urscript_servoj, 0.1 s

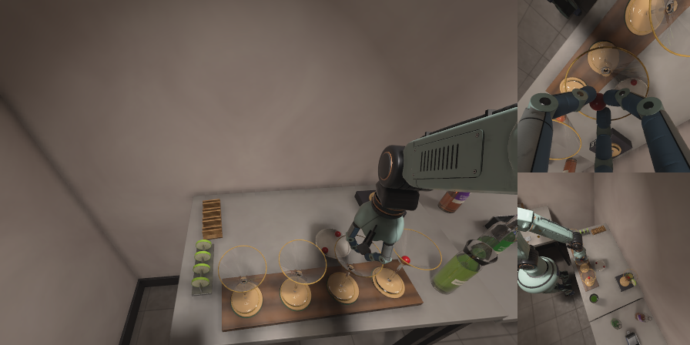R joints 12 1 128 1 46 -28, 333 -68 246, 0 0 -100, 96 26 0, 13, tips 0 -19 146, 7 4 146, -15 9 146. Torso joints 311. Base. Camera 53 204 751, 75 -6 -66, -8 -100 0
servoj([0.2045, 0.0119, 2.2332, 0.0252, 0.8095, -0.4885])
rq_move(231)
set_thumb([0.000, -0.019, 0.146])
set_index([0.007, 0.004, 0.146])
set_middle([-0.015, 0.009, 0.146])
set_torso([0.311])
set_base([0.000, 0.000, 0.0000])

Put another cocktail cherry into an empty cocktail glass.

servoj([0.2004, 0.0441, 2.2566, 0.0260, 0.7549, -0.4860])
rq_move(255)
set_thumb([0.000, -0.014, 0.144])
set_index([0.004, 0.002, 0.144])
set_middle([-0.010, 0.005, 0.144])
